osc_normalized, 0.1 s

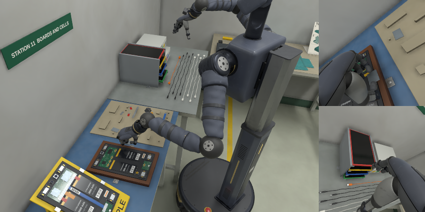R 504 -38 428, 0 0 -100, 100 0 0, 96, tips 15 -12 123, 21 106 124, 4 106 125, -13 107 122, -28 104 102. L 290 533 46, 1 0 -100, -79 -62 -1, 13, tips 17 -27 107, 17 -65 108, 6 -45 63, -10 -43 56, -22 -42 50. Base. Camera -428 1020 957, 57 -55 -61, -67 -74 5

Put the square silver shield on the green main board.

[0.000, 0.000, 0.000, 0.000, 0.000, 0.000, -1.00, 0.000, 0.000, 0.000, 0.000, 0.000, 0.000, 0.000, 0.000, 0.000, 0.000, 0.000, 0.000, 0.000, 0.000, 0.000, -0.008, 0.134, 0.000, 0.007, -0.001, -0.019, 1.00, 0.000, 0.000, 0.000, 0.000, 0.000, 0.000, 0.000, 0.000, 0.000, 0.000, 0.000, 0.000, 0.000, 0.000, 0.000, 0.000, 0.000, 0.000]
